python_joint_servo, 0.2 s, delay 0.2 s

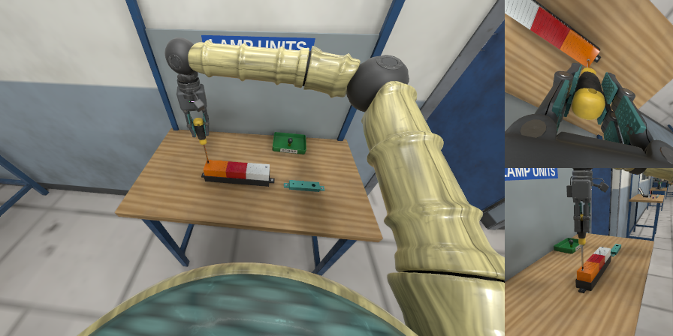R joints 103 4 89 87 -78 -90 65, 672 253 255, 1 1 -100, -31 95 0, 32. Torso joints 668. Camera 129 8 656, 68 7 -73, 10 -99 0
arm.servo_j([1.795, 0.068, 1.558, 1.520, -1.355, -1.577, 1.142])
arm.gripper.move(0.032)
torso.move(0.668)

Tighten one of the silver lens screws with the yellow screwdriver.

arm.servo_j([1.836, 0.063, 1.503, 1.516, -1.311, -1.532, 1.947])
arm.gripper.move(0.023)
